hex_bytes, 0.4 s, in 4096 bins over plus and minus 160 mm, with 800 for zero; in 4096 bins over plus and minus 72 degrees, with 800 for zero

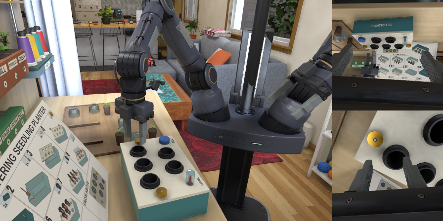R -87 373 630, 0 100 0, 82 0 -57, 48. L 320 241 586, -68 73 -5, 8 0 -100, 110. Base. Camera 1364, 1 41 91, 100 -2 0

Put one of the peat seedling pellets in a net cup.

9EB42C81B800800800902800800800800800800000800800800
